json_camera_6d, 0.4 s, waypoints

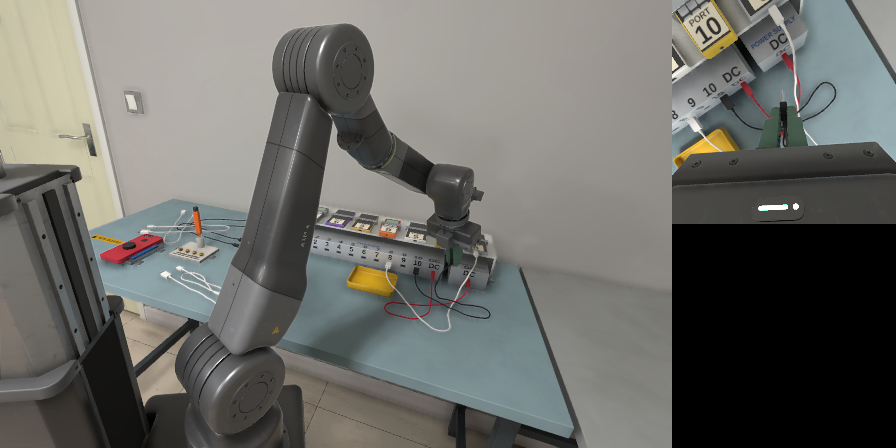R 291 87 794, 24 75 61, 67 33 -67, 8. Base. Camera 505, 5 -92 -40
{"arm": {"position": [0.291, 0.087, 0.794], "rotation": [0.701, -0.573, 0.425, 0.671, 0.326, -0.666], "gripper": 0.008}, "base": [0.000, 0.000, 0.000]}

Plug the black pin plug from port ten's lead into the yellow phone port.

{"arm": {"position": [0.288, 0.071, 0.840], "rotation": [0.367, -0.681, 0.634, 0.925, 0.194, -0.327], "gripper": 0.000}, "base": [0.000, 0.000, 0.000]}
